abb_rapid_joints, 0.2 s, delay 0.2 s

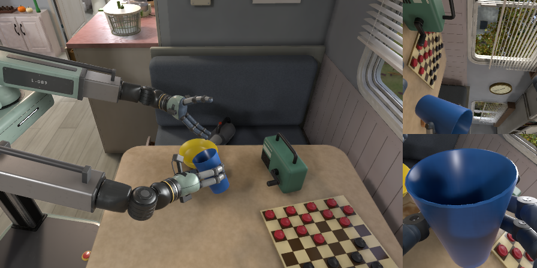R joints -4 74 198 83 -48 -39, 778 64 168, 56 78 -27, 78 -38 50, 59, tips 0 -42 145, 12 35 147, -12 34 146. L joints 19 71 94 107 -41 65, 736 249 221, 94 -34 -7, 6 -2 100, 126, tips 0 75 145, 12 -74 147, -12 -74 147. Torso joints 644. Camera 845 -494 760, -13 77 -63, 99 16 -1
T_ROB_R: MoveAbsJ [-4.1,73.7,198.1,83.0,-48.3,-39.1], vmax, fine, tool0;
T_ROB_R: g_MoveTo 59.2;
T_ROB_R: Set_thumb [0.0,-42.0,145.3];
T_ROB_R: Set_index [11.5,34.9,146.7];
T_ROB_R: Set_middle [-11.5,33.6,146.4];
T_ROB_L: MoveAbsJ [19.5,70.6,94.0,107.1,-41.5,64.5], vmax, fine, tool0;
T_ROB_L: g_MoveTo 126.1;
T_ROB_L: Set_thumb [0.0,75.1,145.4];
T_ROB_L: Set_index [11.5,-74.1,146.5];
T_ROB_L: Set_middle [-11.5,-74.1,146.5];
Set_torso [644.3];

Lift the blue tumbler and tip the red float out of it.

T_ROB_R: MoveAbsJ [-12.4,74.1,239.4,90.8,-38.8,-61.2], vmax, fine, tool0;
T_ROB_R: g_MoveTo 44.3;
T_ROB_R: Set_thumb [0.0,-32.7,144.4];
T_ROB_R: Set_index [11.5,27.4,145.8];
T_ROB_R: Set_middle [-11.5,28.0,145.7];
T_ROB_L: MoveAbsJ [19.4,70.6,94.4,107.2,-41.4,64.5], vmax, fine, tool0;
